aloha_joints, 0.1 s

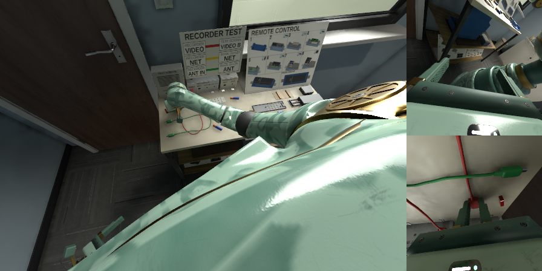R joints 36 16 -36 79 38 -91 71, 574 -191 815, 44 -9 -89, 20 98 0, 20. L joints -28 48 -14 96 143 -57 100, 216 235 772, 26 -88 -40, -81 -42 41, 110. Torso joints 369. Base. Camera 108 -37 1386, 39 -27 -88, -57 -82 0
[-0.497, 0.832, -0.249, 1.680, 2.490, -0.995, 1.738, 1.00, 0.621, 0.274, -0.635, 1.387, 0.668, -1.594, 1.234, 0.18, 0.369, 0.000, 0.000, 0.000]

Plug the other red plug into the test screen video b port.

[-0.497, 0.832, -0.249, 1.680, 2.490, -0.995, 1.738, 1.00, 0.626, 0.276, -0.627, 1.397, 0.679, -1.613, 1.234, 0.00, 0.369, 0.000, 0.000, 0.000]
